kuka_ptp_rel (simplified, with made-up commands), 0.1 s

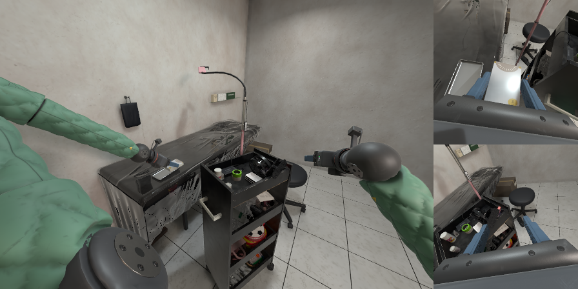R joints 59 8 -48 118 -150 84 35, 718 204 1035, 66 60 -45, 66 -75 -4, 73. L joints 34 130 -74 122 -62 -5 -12, 432 817 869, 78 16 -60, 17 -98 -3, 65. Torso joints 499. Camera 118 76 1296, 61 70 -38, 75 -66 0

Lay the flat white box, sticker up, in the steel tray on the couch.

R: PTP_REL {A1 3.05, A2 -1.52, A3 -3.60, A4 -3.25, A5 -0.95, A6 3.58, A7 6.63}
R: GRIP(67.0)
L: PTP_REL {A1 -2.12, A2 0.19, A3 -0.27, A4 0.02, A5 1.41, A6 -2.74, A7 -0.24}
L: GRIP(62.0)
SET_torso({t1 1.6})
